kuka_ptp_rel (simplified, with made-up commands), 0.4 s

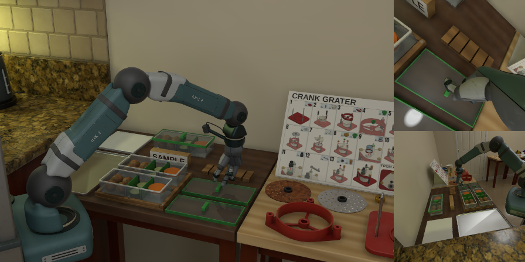R joints -1 39 79 61 -32, 597 4 36, -50 -33 -80, 67 44 -60, 0, tips 57 58 108, 20 45 120, 5 40 64. Torso joints 487. Base. Camera -136 -1217 797, 43 82 -38, 89 -46 -1

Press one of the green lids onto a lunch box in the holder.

PTP_REL {A1 -0.15, A2 0.63, A3 1.00, A4 -1.63, A5 0.15}
